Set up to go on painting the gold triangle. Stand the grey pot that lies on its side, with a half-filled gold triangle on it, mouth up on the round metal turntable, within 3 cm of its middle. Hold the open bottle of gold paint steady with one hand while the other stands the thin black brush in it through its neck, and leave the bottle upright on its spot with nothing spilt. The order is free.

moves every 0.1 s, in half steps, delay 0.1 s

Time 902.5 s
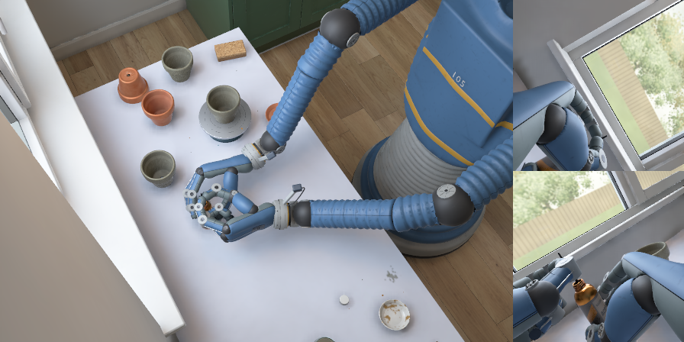C562 R458890419472542414404484524039t527539698i537604700m507603699r478599694e558785513 L458859419417491555555501584000t530434675i534414678m511428601r482431591e624817396

L504524501
L504516501
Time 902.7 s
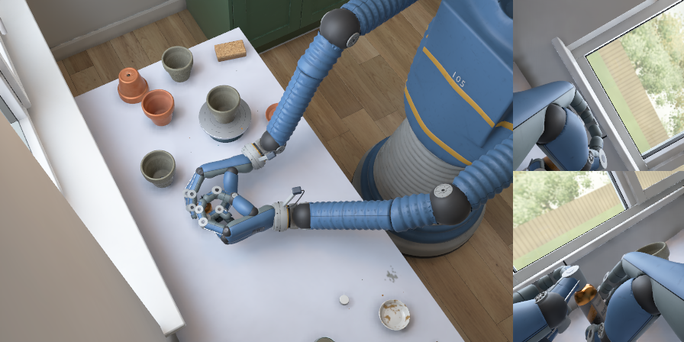C562 R458890419472542414404484524039t527539698i537604700m507603699r478599694e558785513 L458863419417491555555501584000t530434675i534414678m511428601r482431591e624820398

hold
L503502503
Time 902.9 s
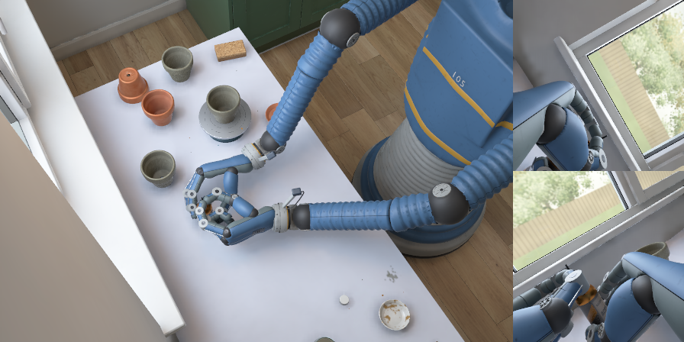C562 R458890419472542414404484524039t527539698i537604700m507603699r478599694e558785513 L458865419417492554555501584000t530434675i534414678m511428601r482431591e623821398

hold
L503496503500500498500
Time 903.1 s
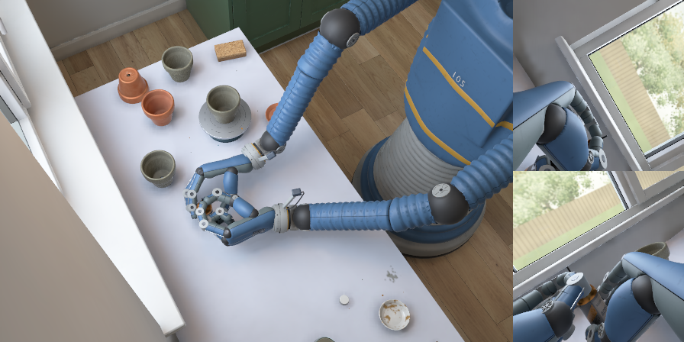C562 R458890419472542414404484524039t527539698i537604700m507603699r478599694e558785513 L458866419416492554554501584000t530434675i534414678m511428601r482431591e623821399

hold
hold
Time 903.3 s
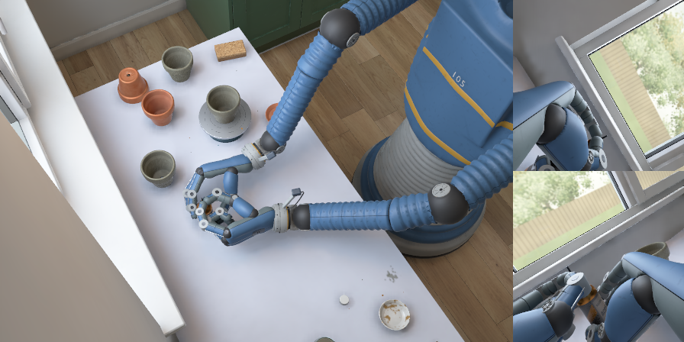C562 R458890419472542414404484524039t527539698i537604700m507603699r478599694e558785513 L458866419416492554554501584000t530434675i534414678m511428601r482431591e623821399

hold
hold
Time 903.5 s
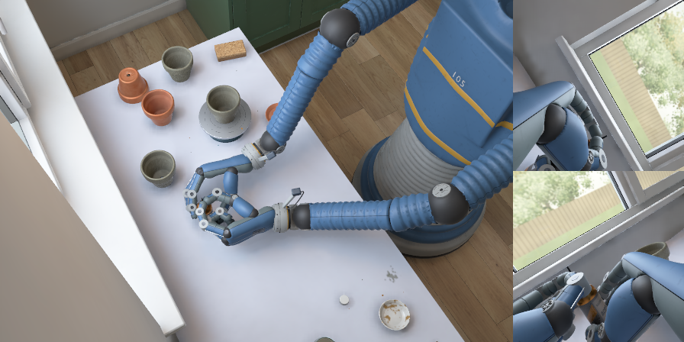C562 R458890419472542414404484524039t527539698i537604700m507603699r478599694e558785513 L458866419416492554554500584000t530434675i534414678m511428601r482431591e623821398

hold
Li501506497
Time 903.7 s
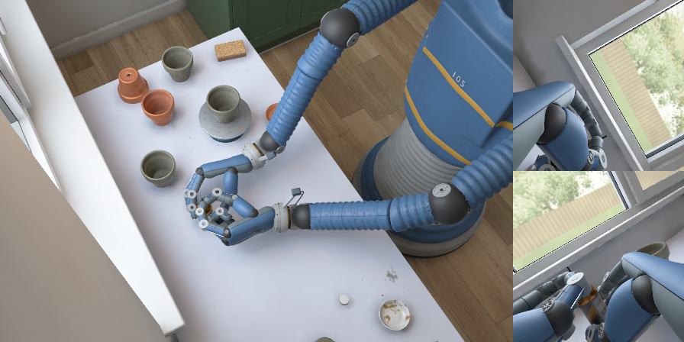C562 R458890419472542414404484524039t527539698i537604700m507603699r478599694e558785513 L458866419416492554554500584000t530434675i534414678m511428601r482431591e623821398

hold
hold
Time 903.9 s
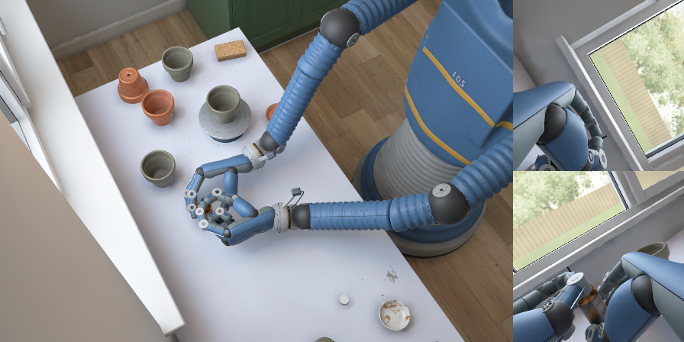C562 R458890419472542414404484524039t527539698i537604700m507603699r478599694e558785513 L458866419416492554554500584000t530434675i534414678m511428601r482431591e623821398

Lt501497499i501503498
Lt500499500i500502499m500500503r500501502
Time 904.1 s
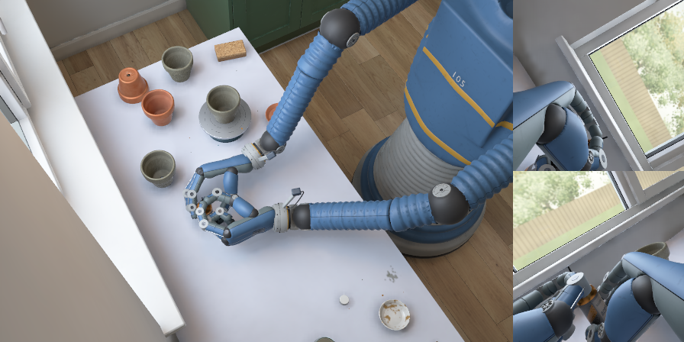C562 R458890419472542414404484524039t527539698i537604700m507603699r478599694e558785513 L458866419416492554554500584000t530434675i534415678m511428601r482431591e623821398

Lm500501505r500502504
Lm500501506r500502505
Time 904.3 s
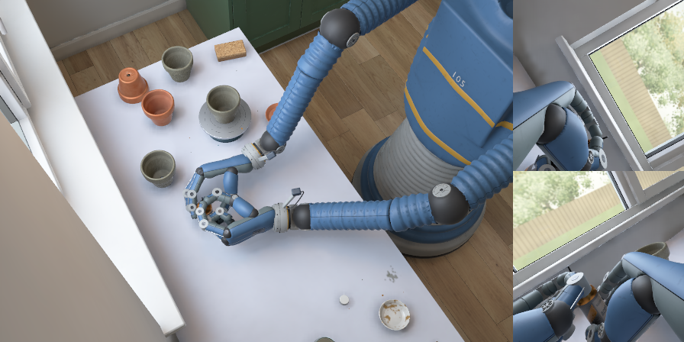C562 R458890419472542414404484524039t527539698i537604700m507603699r478599694e558785513 L458866419416492554554500584000t530434675i534415678m511429602r482431591e623821398

hold
hold
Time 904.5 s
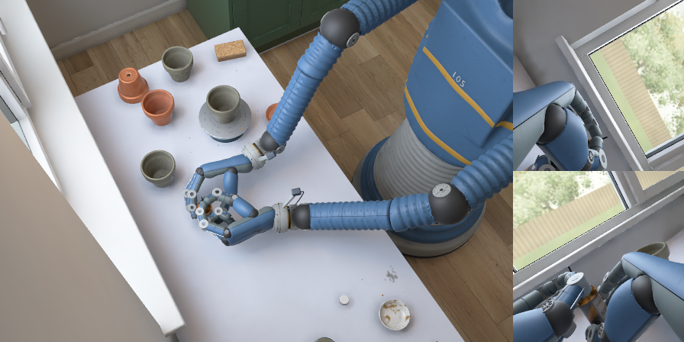C562 R458890419472542414404484524039t527539698i537604700m507603699r478599694e558785513 L458866419416492554554500584000t530434676i534415678m511430606r482433594e623821398

hold
hold
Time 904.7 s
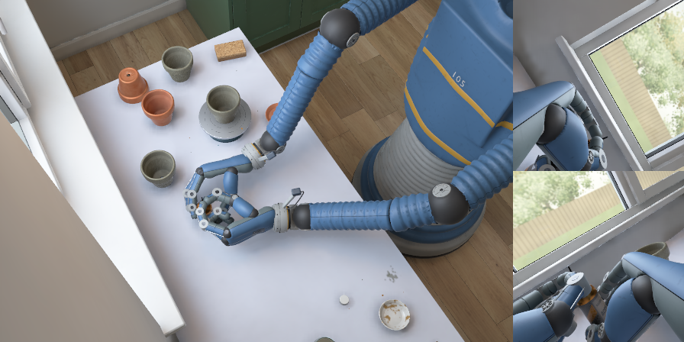C562 R458890419472542414404484524039t527539698i537604700m507603699r478599694e558785513 L458866419416492554554500584000t530434676i534415678m511430608r482433596e623821398

hold
hold
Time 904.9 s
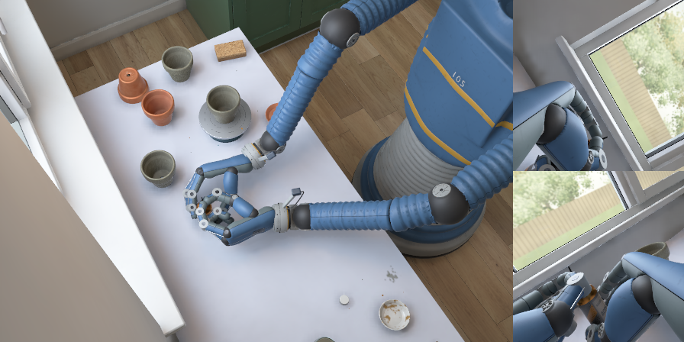C562 R458890419472542414404484524039t527539698i537604700m507603699r478599694e558785513 L458866419416492554554500584000t530434676i534415678m511430608r482433596e623821398

hold
hold
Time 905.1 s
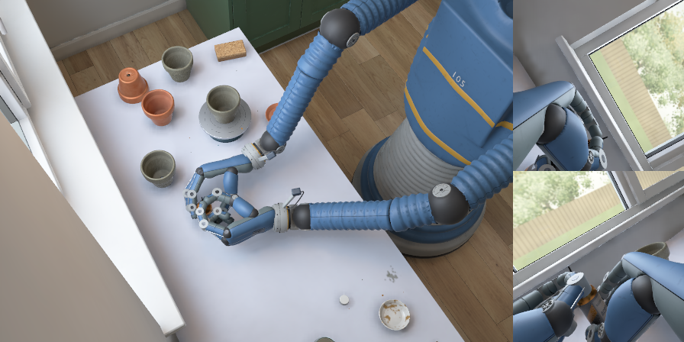C562 R458890419472542414404484524039t527539698i537604700m507603699r478599694e558785513 L458866419416492554554500584000t530434676i534415678m511430608r482433596e623821398

hold
hold
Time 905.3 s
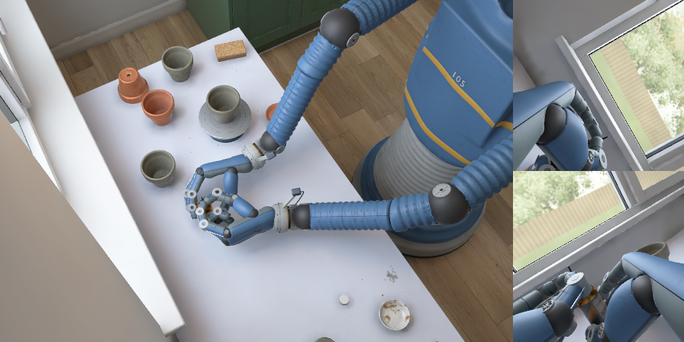C562 R458890419472542414404484524039t527539698i537604700m507603699r478599694e558785513 L458866419416492554554500584000t530434676i534415678m511430608r482433596e623821398

hold
hold
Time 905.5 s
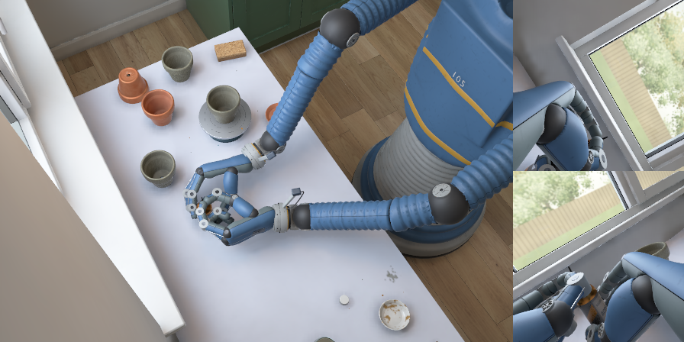C562 R458890419472542414404484524039t527539698i537604700m507603699r478599694e558785513 L458866419416492554554500584000t530434676i534415678m511430608r482433596e623821398

hold
hold
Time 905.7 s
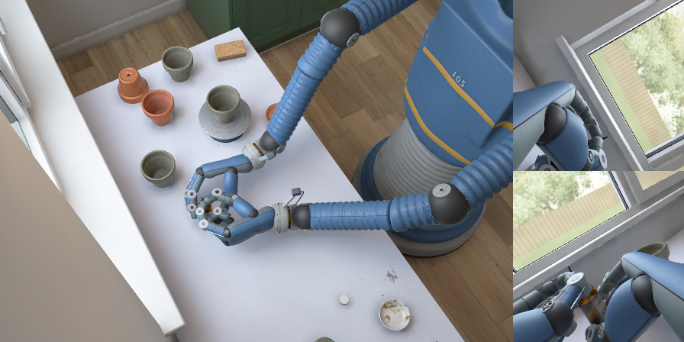C562 R458890419472542414404484524039t527539698i537604700m507603699r478599694e558785513 L458866419416492554554500584000t530434676i534415678m511430608r482433596e623821398

hold
hold
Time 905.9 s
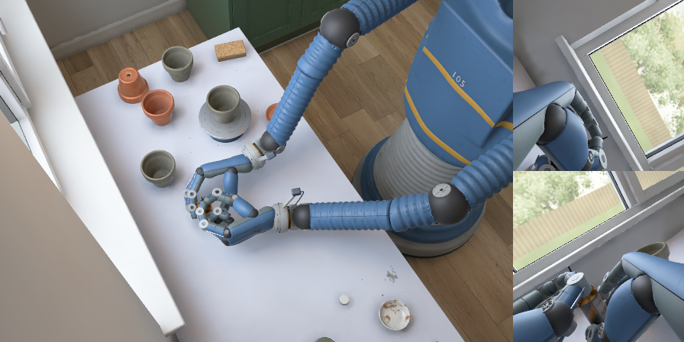C562 R458890419472542414404484524039t527539698i537604700m507603699r478599694e558785513 L458866419416492554554500584000t530434676i534415678m511430608r482433596e623821398

hold
hold
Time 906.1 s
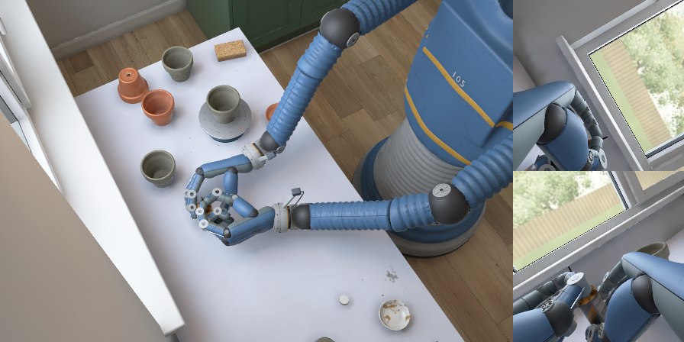C562 R458890419472542414404484524039t527539698i537604700m507603699r478599694e558785513 L458866419416492554554500584000t530434676i534415678m511430608r482433596e623821398

hold
Lm500500501r500500501
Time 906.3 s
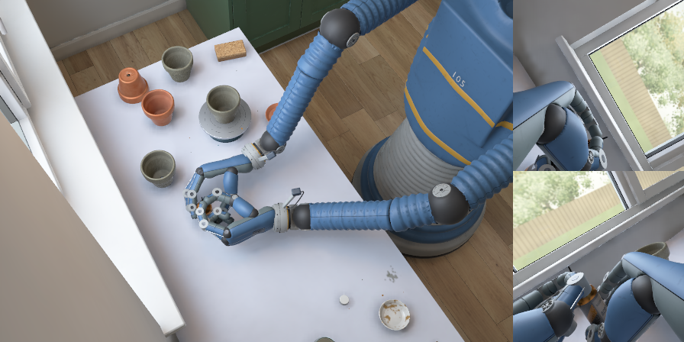C562 R458890419472542414404484524039t527539698i537604700m507603699r478599694e558785513 L458866419416492554554500584000t530434676i534415678m511430608r482433596e623821398

Li500501500r500500501
Lt500501500i500499500m500500499r500500499
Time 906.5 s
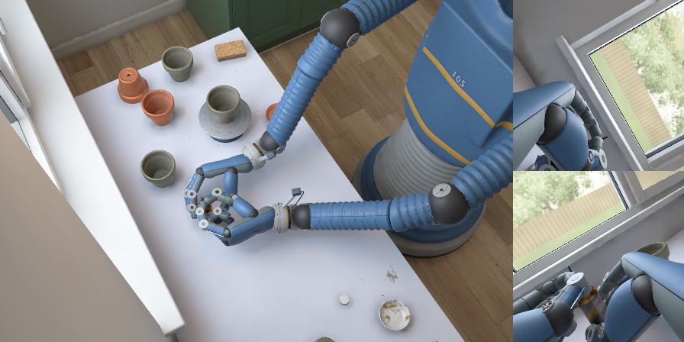C562 R458890419472542414404484524039t527539698i537604700m507603699r478599694e558785513 L458866419416492554554500584000t530434676i534415678m511430608r482433596e623821398

Lt500503500i500497500m500500499r500500499
Lt500504500i500496500
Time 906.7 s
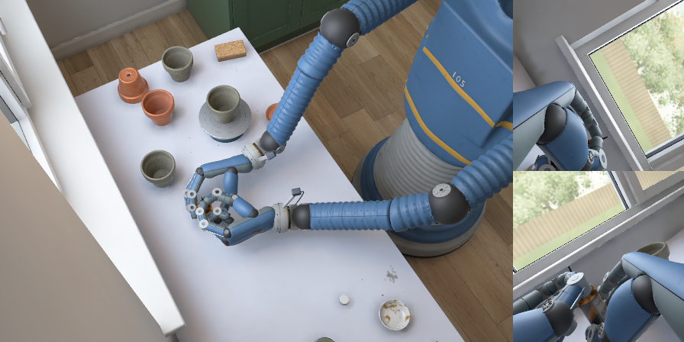C562 R458890419472542414404484524039t527539698i537604700m507603699r478599694e558785513 L458866419416492554554500584000t530434676i534414678m511430608r482433596e623821398

Lt500507500i499494500m500500502r500500502
Lt500508500i499493500m500502505r500501506
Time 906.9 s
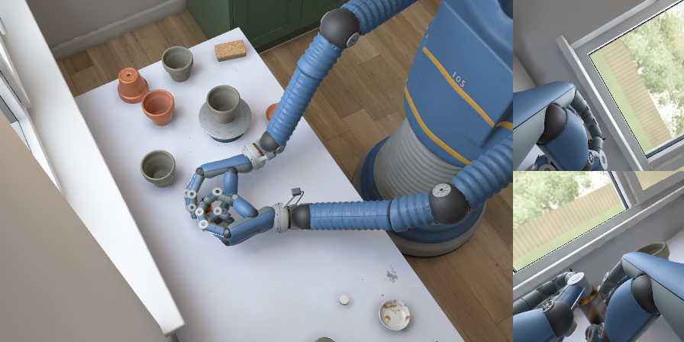C562 R458890419472542414404484524039t527539698i537604700m507603699r478599694e558785513 L458866419416492554554500584000t530437676i534412678m511430607r482433596e623821398

Lt500507500m500503506r500502508
Li499496501m500502506r500501507
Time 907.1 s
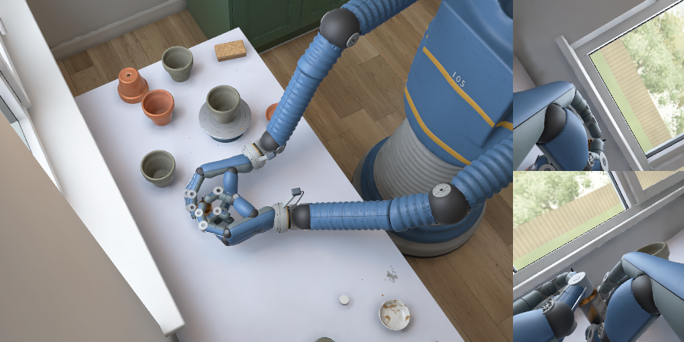C562 R458890419472542414404484524039t527539698i537604700m507603699r478599694e558785513 L458866419416492554554500584000t530441676i533408678m511430610r482434598e623821398

Lm500500504r500501505
L504494501m499499503
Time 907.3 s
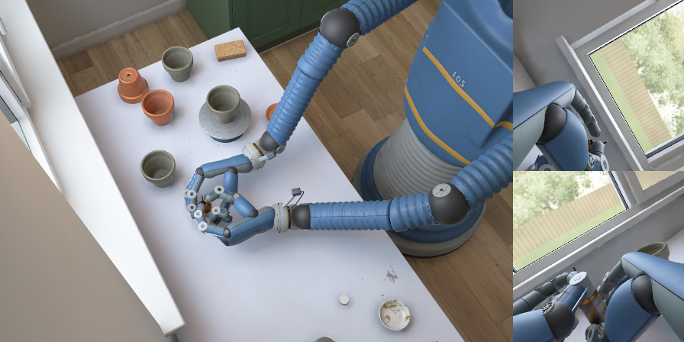C562 R458890419472542414404484524039t527539698i537604700m507603699r478599694e558785513 L458866419416492554554500584000t529445676i532405678m511432614r482435603e623821398

L511488499m499499503
L518478494
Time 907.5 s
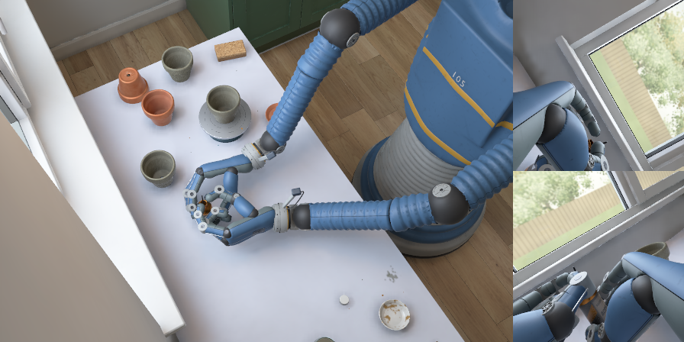C562 R458890419472542414404484524039t527539698i537604700m507603699r478599694e558785513 L458866419416492554554500584002t529446676i532404679m511432616r482436606e623821398

L528466487m500499503
L534458482m500498502e521484466
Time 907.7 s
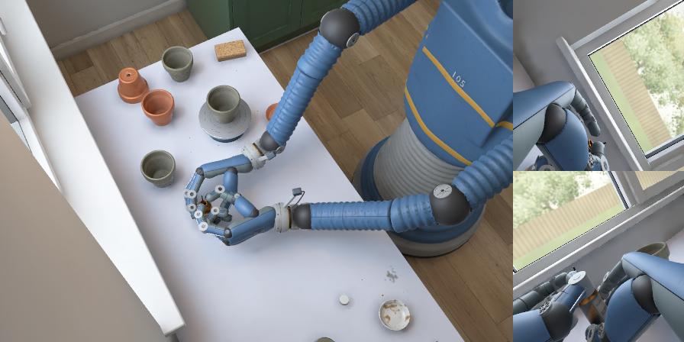C562 R458890419472542414404484524039t527539698i537604700m507603699r478599694e558785513 L459865419416492554554500584002t529446676i532404679m511432617r482436606e624820397

L531460483500502502500
L524468486m500499501
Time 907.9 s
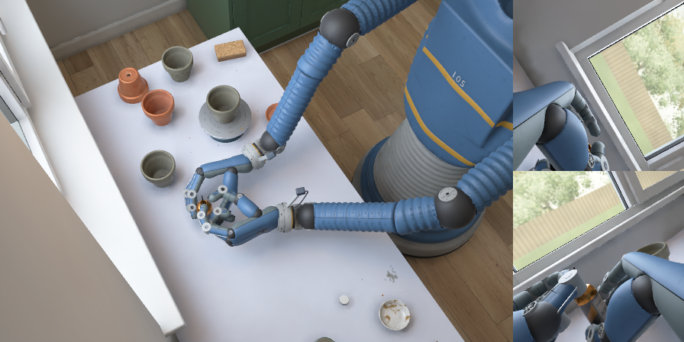C562 R458890419472542414404484524039t527539698i537604700m507603699r478599694e558785513 L461862417416493553554500584002t529446676i532404679m511431619r482436606e626817393

L514480493
hold
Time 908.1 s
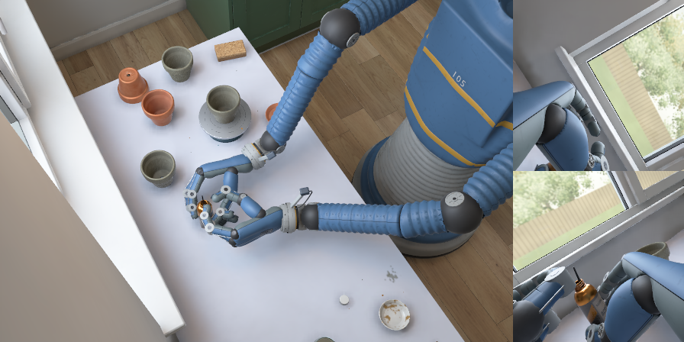C562 R458890419472542414404484524039t527539698i537604700m507603699r478599694e558785513 L464859415416493553554500584003t529446676i532404679m511430619r482436606e628815390

hold
hold
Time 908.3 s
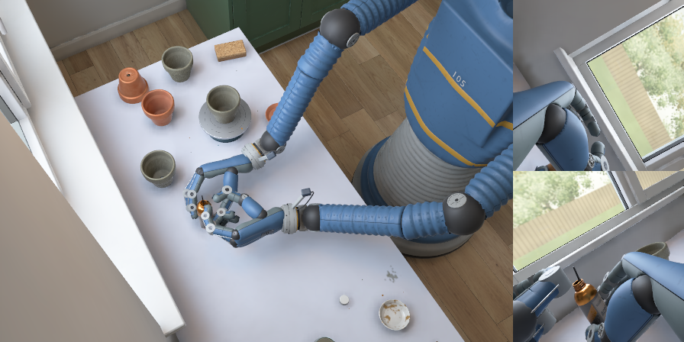C562 R458890419472542414404484524039t527539698i537604700m507603699r478599694e558785513 L464858415416492554554500584003t529446676i532404679m511430620r482436606e629814389

hold
L513486497497500495500t500505500i499495499
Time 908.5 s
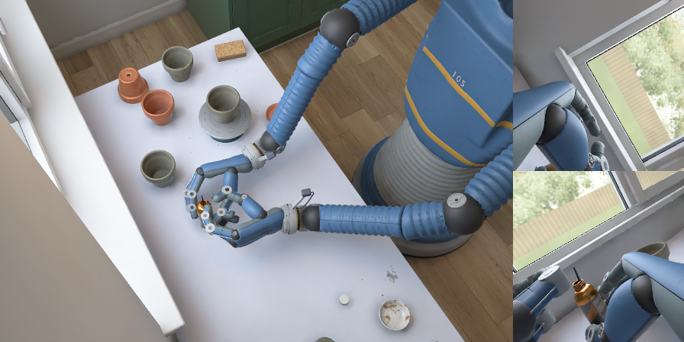C562 R458890419472542414404484524039t527539698i537604700m507603699r478599694e558785513 L464858415416492554554501584003t529446676i532404679m511430620r482436606e629815389

Rt500505499i500500499m500503500r500506501 L523472491492500490500t500514501i498487500
Rt500495500i500511500m500513500r500517501 L539448477487500480500t499518506i496480510
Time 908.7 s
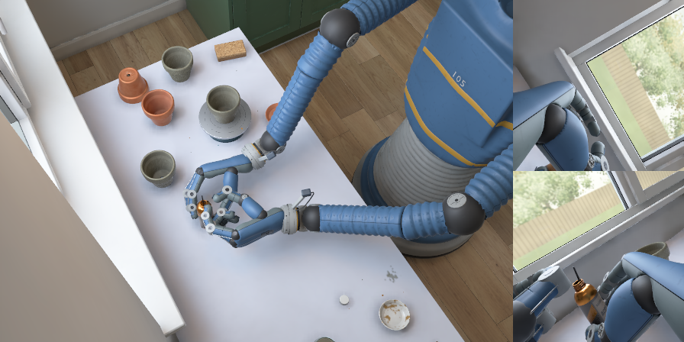C562 R458890419472542414404484524039t527539698i537604700m507603699r478599694e558785513 L464858415416493554554501584004t529446676i532403679m511430620r482436606e629814388

Rt500489500i500517500m500512500r500516500 L551430470481502470500t498517511i497485510
R501494502t500487500i500515500m500515500r500512499 L561416462478502463500t495509509e560358437
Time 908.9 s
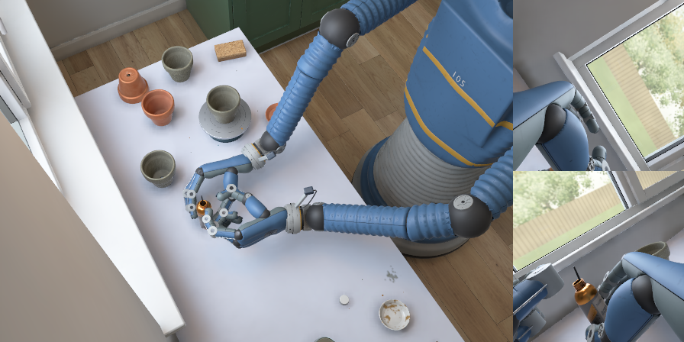C562 R458890419472542414404484523043t527539697i537607699m507608699r478606695e558785513 L467856413416498554554501584021t529458678i530391681m511430620r482436606e632808384

Ri500509500r500511499 L567408464475504461500t496504505i499498502e568354443
Rt500497500 L569410466475504461500t500507503e566360459
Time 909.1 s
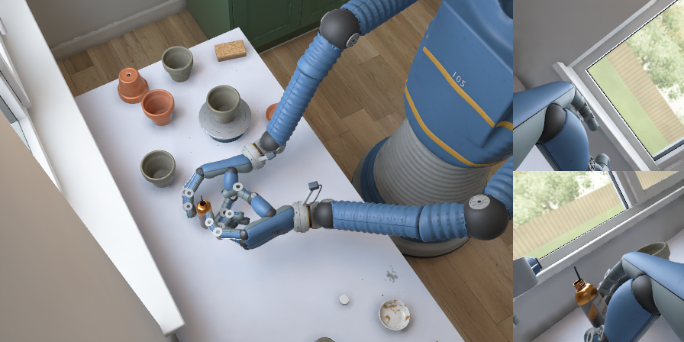C562 R458890419472542414404484523062t527530698i537620700m507617699r478616694e558785513 L472850409415510553553500585034t527467686i528383688m511430620r482436606e637794378

L563414471475506462500t502502500e556358481
R502494507 L549430478479506468500t502500499e537380501
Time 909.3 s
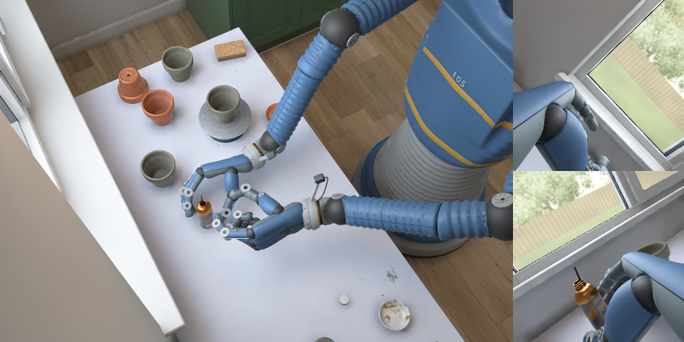C562 R458889419472542414404484523070t527526697i537623699m507622699r478622694e558785513 L478844406417523551553500585036t525468688i528382689m511430620r482436606e643781373

R504494516 L535450484486504476500t501497499e517408515
R506488526 L518470492e502448517
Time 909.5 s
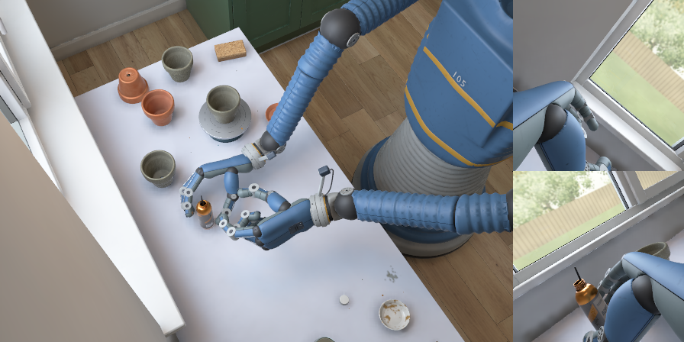C562 R458889419472542414404484523070t527527698i537623699m507623699r478624694e558785514 L483838403421534550554500584037t527469687i528382689m511430620r482436606e648769372

R511484538 L508484500495502495500
R516476552
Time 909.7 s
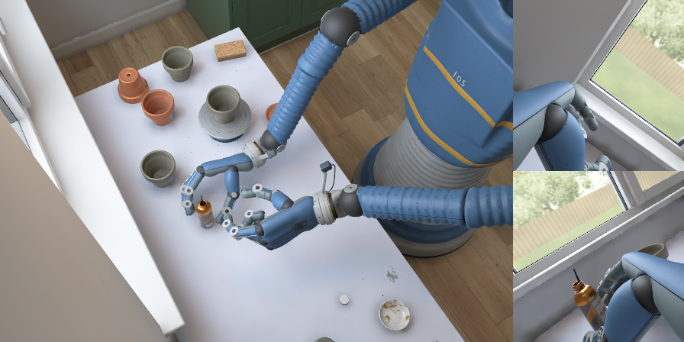C562 R458889421472542414404484524070t527527698i537623699m507623699r478624694e558784514 L485835402423540550554500584036t528468687i528382689m511430620r482436606e650762373

R521468563 L501496504
R524454574
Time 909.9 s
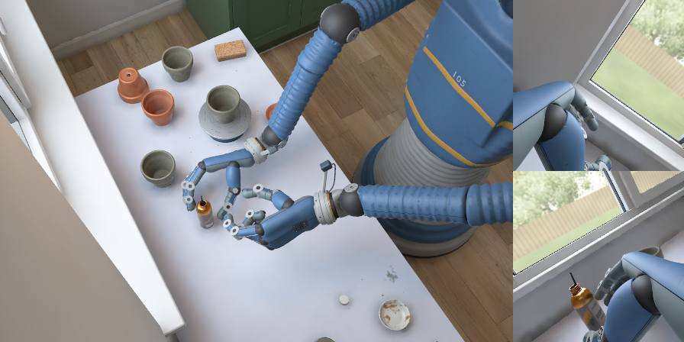C562 R460888425471542414404484524070t527527698i537623699m507623699r478624694e557780515 L485835402424541550555500584036t528468687i528382689m511430620r482436606e650761374

R528444584
R527432587
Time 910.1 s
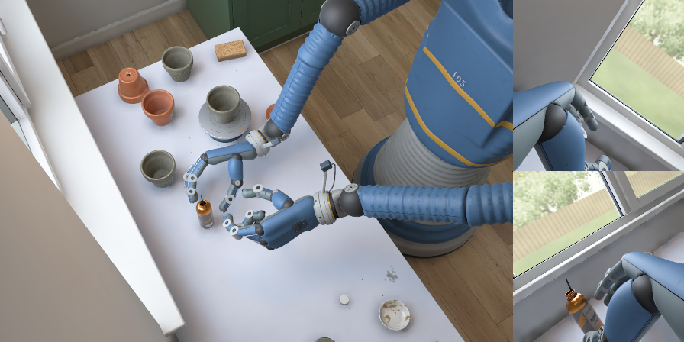C562 R462884431471542414404484524070t527527698i537623699m507623699r478624694e557775517 L485835402424541550555500584036t528468687i528382689m511430620r482436606e650761374

R526430583e494428540 L501496502
R522440566e498442532
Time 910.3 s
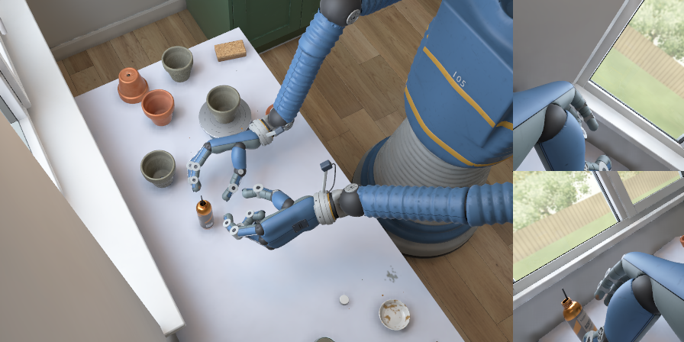C562 R464879438470542414405484525070t527527698i537623699m507623699r478624694e557767520 L485835402424541550555500584036t528468687i528382689m511430620r482436606e650761374

R517456548
R510476527
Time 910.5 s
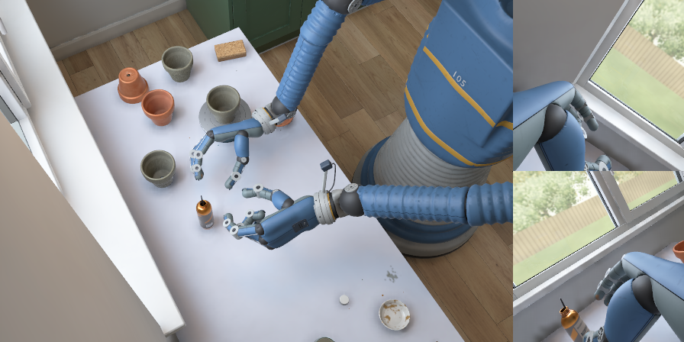C562 R466873445471542414404484525070t527527698i537623699m507623699r478624694e557760523 L485835402424541550555500584036t528468687i528382689m511430620r482436606e650761374

hold
hold
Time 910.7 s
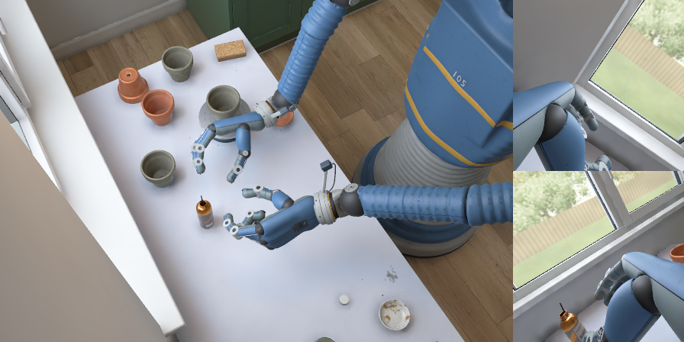C562 R467871448471542414404484524070t527527698i537623699m507623699r478624694e557756525 L485835402424541550555500584036t528468687i528382689m511430620r482436606e650761374

hold
hold
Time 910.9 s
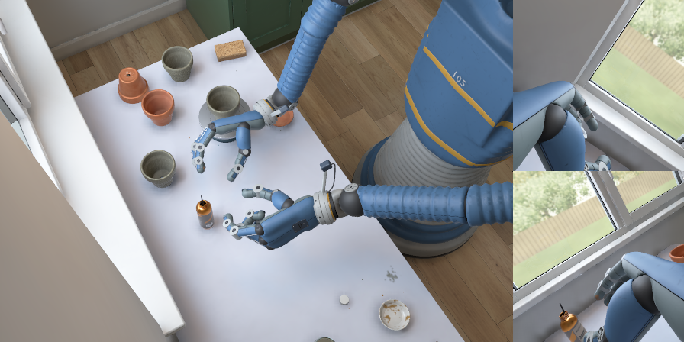C562 R467871448472542414404484524070t527527698i537623699m507623699r478624694e557756525 L485835402424541550555500584036t528468687i528382689m511430620r482436606e650761374

hold
hold
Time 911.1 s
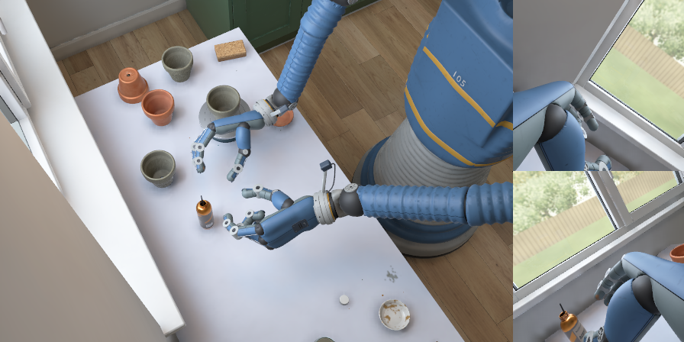C562 R467871448472542414404484524070t527527698i537623699m507623699r478624694e557756525 L485835402424541550555500584036t528468687i528382689m511430620r482436606e650761374

hold
hold
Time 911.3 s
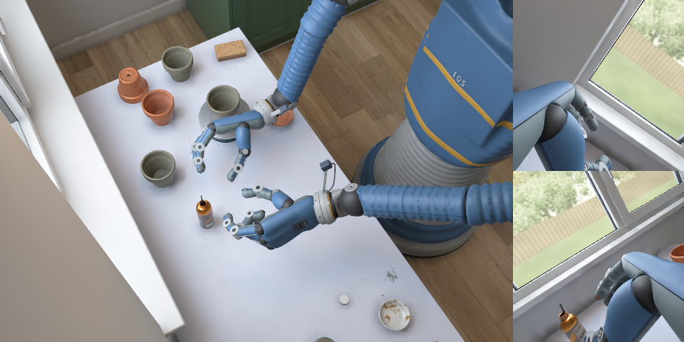C562 R467871448472542414404484524070t527527698i537623699m507623699r478624694e557756525 L485835402424541550555500584036t528468687i528382689m511430620r482436606e650761374

hold
hold
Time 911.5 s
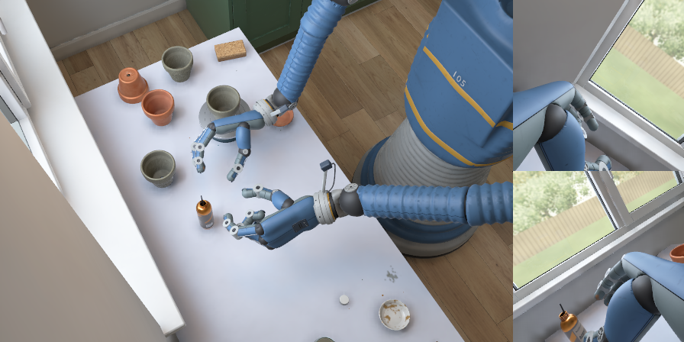C562 R467871448472542414404484524070t527527698i537623699m507623699r478624694e557756525 L485835402424541550555500584036t528468687i528382689m511430620r482436606e650761374

hold
hold
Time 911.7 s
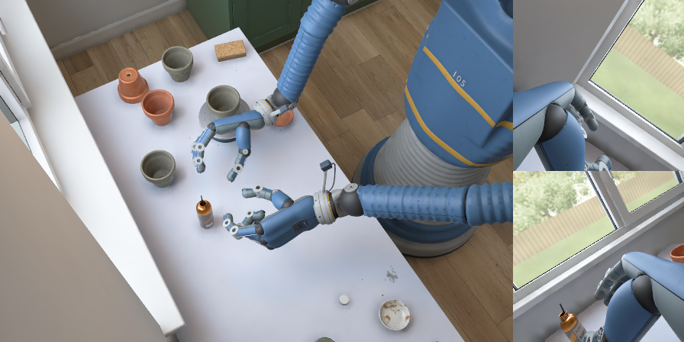C562 R467871448472542414404484524070t527527698i537623699m507623699r478624694e557756525 L485835402424541550555500584036t528468687i528382689m511430620r482436606e650761374

hold
hold
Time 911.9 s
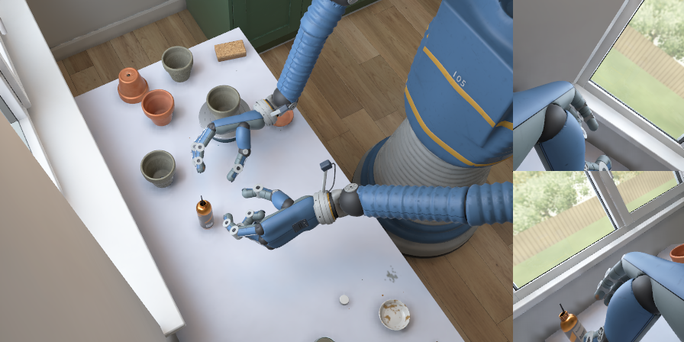C562 R467871448472542414404484524070t527527698i537623699m507623699r478624694e557756525 L485835402424541550555500584036t528468687i528382689m511430620r482436606e650761374

hold
hold
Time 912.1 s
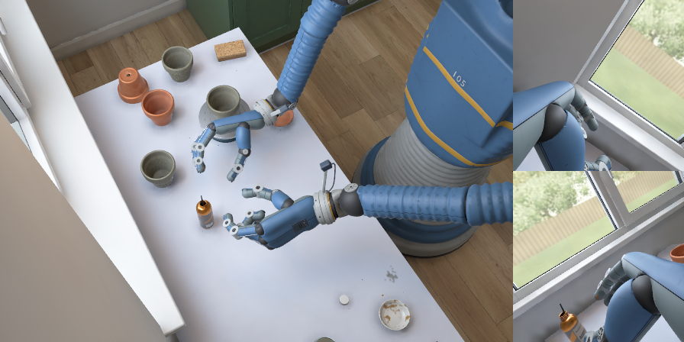C562 R467871448472542414404484524070t527527698i537623699m507623699r478624694e557756525 L485835402424541550555500584036t528468687i528382689m511430620r482436606e650761374

hold
hold
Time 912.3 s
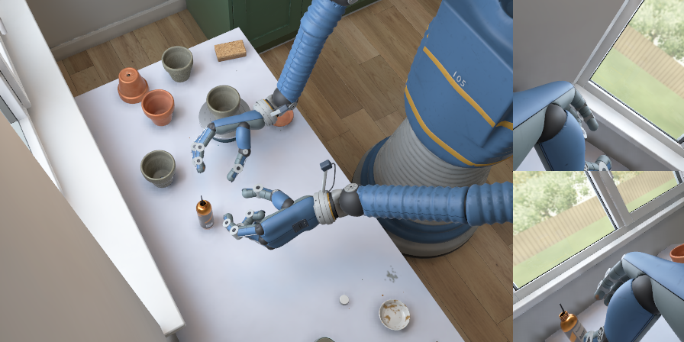C562 R467871448472542414404484524070t527527698i537623699m507623699r478624694e557756525 L485835402424541550555500584036t528468687i528382689m511430620r482436606e650761374

done
